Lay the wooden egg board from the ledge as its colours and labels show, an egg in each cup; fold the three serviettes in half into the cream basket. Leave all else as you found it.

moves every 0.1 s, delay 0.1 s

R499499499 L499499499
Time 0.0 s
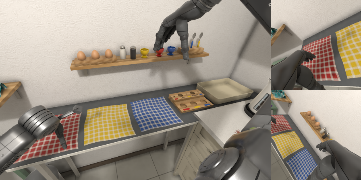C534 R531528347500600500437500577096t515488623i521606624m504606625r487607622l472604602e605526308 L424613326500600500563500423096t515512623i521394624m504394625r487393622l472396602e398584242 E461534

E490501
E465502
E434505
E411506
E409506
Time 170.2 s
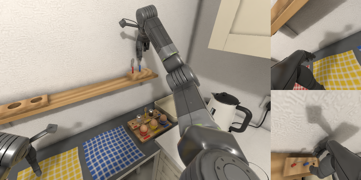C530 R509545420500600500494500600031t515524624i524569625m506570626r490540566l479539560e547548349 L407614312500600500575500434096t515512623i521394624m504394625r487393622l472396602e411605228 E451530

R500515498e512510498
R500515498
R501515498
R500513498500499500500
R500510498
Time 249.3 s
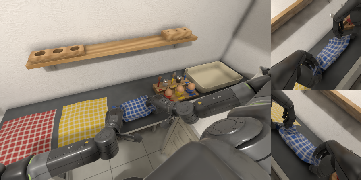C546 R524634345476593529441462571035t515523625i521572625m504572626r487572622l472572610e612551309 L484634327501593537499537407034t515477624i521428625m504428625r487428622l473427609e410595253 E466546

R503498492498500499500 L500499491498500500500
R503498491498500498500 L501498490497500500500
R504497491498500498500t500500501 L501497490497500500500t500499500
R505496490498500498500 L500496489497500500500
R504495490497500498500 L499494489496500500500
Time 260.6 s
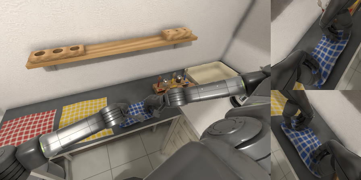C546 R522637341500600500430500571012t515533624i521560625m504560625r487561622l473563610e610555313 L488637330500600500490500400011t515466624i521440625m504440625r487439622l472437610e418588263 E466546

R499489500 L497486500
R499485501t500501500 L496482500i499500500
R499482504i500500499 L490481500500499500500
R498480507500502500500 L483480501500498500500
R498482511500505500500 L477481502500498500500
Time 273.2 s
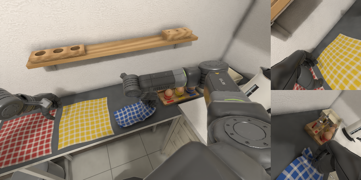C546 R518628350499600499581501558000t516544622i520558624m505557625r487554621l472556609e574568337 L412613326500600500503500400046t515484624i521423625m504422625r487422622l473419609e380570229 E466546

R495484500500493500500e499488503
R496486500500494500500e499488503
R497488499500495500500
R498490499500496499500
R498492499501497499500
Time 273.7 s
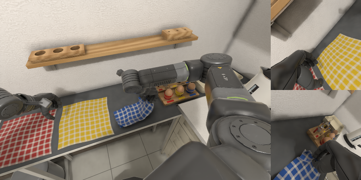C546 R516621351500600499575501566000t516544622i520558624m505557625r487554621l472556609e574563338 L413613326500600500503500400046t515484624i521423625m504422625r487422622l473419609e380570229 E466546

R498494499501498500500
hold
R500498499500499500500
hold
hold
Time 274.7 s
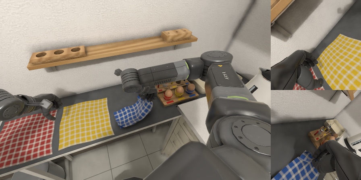C546 R514619351500600500569500573000t516544622i520558624m505557625r487554621l472556609e573561339 L412615326500600500503500400046t515484624i521423625m504422625r487422622l473419609e380571229 E466546

R492480500500488500500e499479502
R490475500500486500500e501475502
R490474500500484500500e502475501
R491475500500484500500
R492473501501484501500
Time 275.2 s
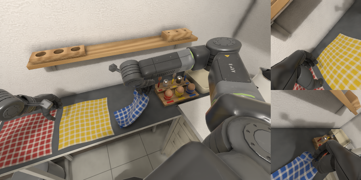C546 R509607352500600500549500587000t515544622i520558624m505557625r487554621l472556609e574549339 L412614326500600500503500400046t515484624i521423625m504422625r487422622l473419609e380570229 E466546

R494473502501484501500
R497473502502483500500
R498473502503482499500
R499473502504482499500
R500473503504483500500
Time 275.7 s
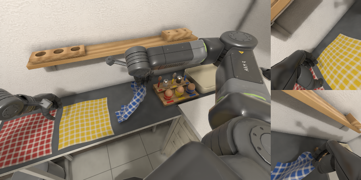C546 R507594353500600504520496598000t515544622i520558624m505557625r487554621l472556609e580544336 L412614326500600500503500400046t515484624i521423625m504422625r487422622l473419609e380570229 E466546

R503473503503483500500e521493489
R505474503503483500500e522494487
R507474504503484500500e522496486
R509476505503487500500e523498485
R512475505504490500500e522500485
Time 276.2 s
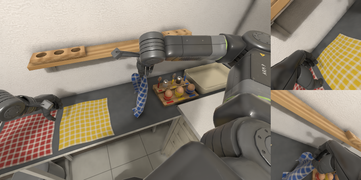C546 R510582356499600509493491599000t515544622i520558624m505557625r487554621l472556609e591543330 L412615326500600500503500400046t515484624i521423625m504422625r487422622l473419609e380571229 E466546

R514477505504492500500e520505486
R515478505503493501500e519504485
R515479505503494501500
R515482505503495500500
R513483504503496500500
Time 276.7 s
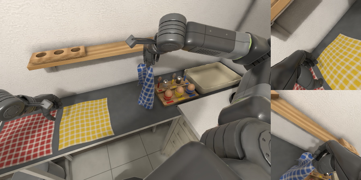C546 R517571360497599514481485597000t515544622i520558624m505557625r487554621l472556609e601544323 L412615326500600500503500400046t515484624i521423625m504422625r487422622l473419609e380571229 E466546

R511486503502496500500
R508488502501497501500
R506491501501498500500
R504493500501498500500
R502496499
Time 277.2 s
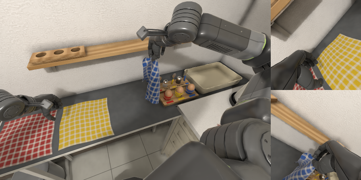C546 R521566362496599516476483596000t515544622i520558624m505557625r487554621l472556609e605545319 L412615326500600500503500400046t515484624i521423625m504422625r487422622l473419609e380571229 E466546

hold
hold
hold
hold
hold
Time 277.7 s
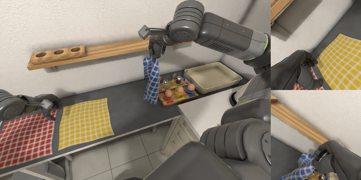C546 R522566362496599516476483595000t515544622i520558624m505557625r487554621l472556609e605546319 L412615326500600500503500400046t515484624i521423625m504422625r487422622l473419609e380571229 E466546

hold
hold
hold
hold
hold
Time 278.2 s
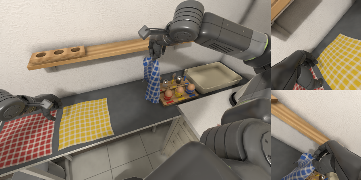C546 R522566362496599516476483595000t515544622i520558624m505557625r487554621l472556609e605546319 L412615326500600500503500400046t515484624i521423625m504422625r487422622l473419609e380571229 E466546

hold
hold
hold
hold
hold
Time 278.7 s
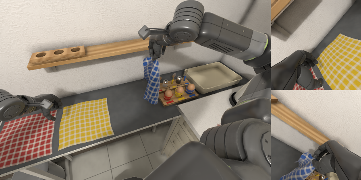C546 R522566362496599516476483595000t515544622i520558624m505557625r487554621l472556609e605546319 L412615326500600500503500400046t515484624i521423625m504422625r487422622l473419609e380571229 E466546

hold
L501499499502502500500
L503498500503504499500
L505498500505507498500
L506497501506509497500
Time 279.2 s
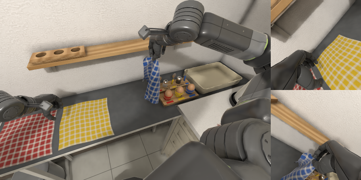C546 R522566362496599516476483595000t515544622i520558624m505557625r487554621l472556609e605546319 L413615326501600504498504400046t515484624i521423625m504422625r487422622l473419609e380572228 E466546

L508497501508512496500
L510496502509514496500
L511497502509515496500
L511496503509515496500
L511497503510515495500
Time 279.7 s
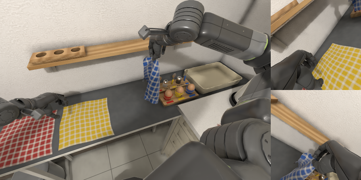C546 R522566362496599516476483595000t515544622i520558624m505557625r487554621l472556609e605546319 L419613329510598517475519405047t515484624i521423625m504422625r487422622l473419609e379574225 E466546

L510497503510514495500
L510497502510514495500
L510496503510515495500
L510496503510515496500
L510497503509515496500
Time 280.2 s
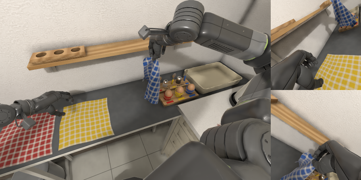C546 R522566362496599516476483595000t515544622i520558624m505557625r487554621l472556609e605546319 L425612331524593529455537419047t515484624i521423625m504422625r487422622l473419609e381580224 E466546

L510497503509515496500
L510497503510515496500
L510497503510513496500
L508498503508512496500
L507498502506510497500
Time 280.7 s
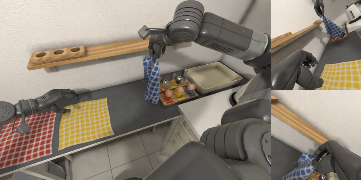C546 R522566362496599516476483595000t515544622i520558624m505557625r487554621l472556609e605546319 L430610333538585535441552438047t515484624i521423625m504422625r487422622l473419609e386588227 E466546

L506498501505508498500
L504498500504506498500
R499499498 L502498500503504499500
L501499499502502499500
L500499499501501500500
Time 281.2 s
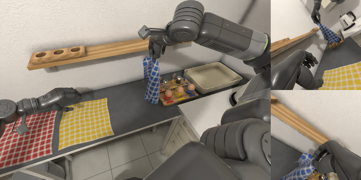C546 R521566362496599516476483595000t515544622i520558624m505557625r487554621l472556609e605545319 L433610334544582537437557448047t515484624i521423625m504422625r487422622l473419609e389591230 E466546

hold
hold
hold
hold
hold
hold
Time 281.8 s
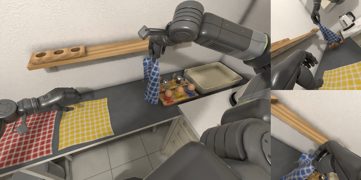C546 R522566362496599516476483596000t515544622i520558624m505557625r487554621l472556609e605546319 L433610334544582536436557448047t515484624i521423625m504422625r487422622l473419609e389591230 E466546

hold
hold
R501502499500501500500 L498498495498497501500
R502505499500503500500 L495498491496494503500e488489489
R504510499500504500500 L492496487495490505500
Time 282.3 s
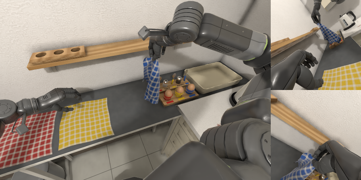C546 R522568362496599516477483596000t515544622i520558624m505557625r487554621l472556609e605546318 L432610333541584536437555444047t515484624i521423625m504422625r487422622l473419609e387589228 E466546

R505513500500505500500 L490495483493487506500
R506518500499507500500 L489494481492486506500
R506522500498508500500 L489494482492486506500
R504524499498509499500 L491495484493488506500
R499524498499509499500 L492496487494490505500
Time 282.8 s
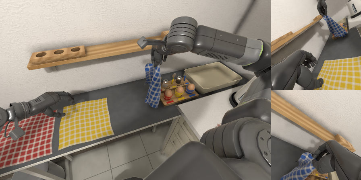C546 R525577363498599514489485598000t515544622i520558624m505557625r487554621l472556609e606547318 L426608325524592532447540425047t515484624i521423625m504422625r487422622l473419609e379578219 E466546

R493523496499510500500 L494497490496492504500
R489521495498512500500 L495498493497494502500
R486520494498512500500 L497498496498497501500
R484520494498511500500
R484520493498510500500e476496519
